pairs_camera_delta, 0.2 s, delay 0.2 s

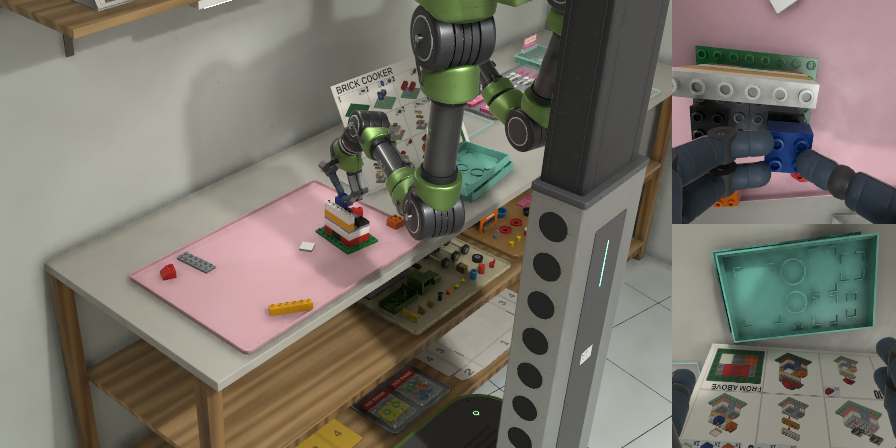R 339 -331 2500, -1 85 53, -61 41 -68, 126, tips 0 -75 146, 12 74 147, -12 74 147. L 21 -64 2293, -3 84 55, -62 -44 64, 14, tips 0 16 129, 12 -15 131, -12 -15 131. Base. Camera 2034, 1 -85 -53

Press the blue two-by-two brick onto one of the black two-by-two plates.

R: position x=+0 y=+0 z=+0 rotation rx=-0.1 ry=+0.0 rz=+0.0 index index_x=+0 index_y=+0 index_z=+0 middle middle_x=+0 middle_y=+0 middle_z=+0 | L: position x=-1 y=+10 z=+5 rotation rx=+0.4 ry=+0.0 rz=+0.0 grip=-14 thumb thumb_x=+0 thumb_y=-9 thumb_z=-5 index index_x=+0 index_y=+7 index_z=-4 middle middle_x=+0 middle_y=+7 middle_z=-4 | base forward=+0 left=+0 turn_left=+0.0
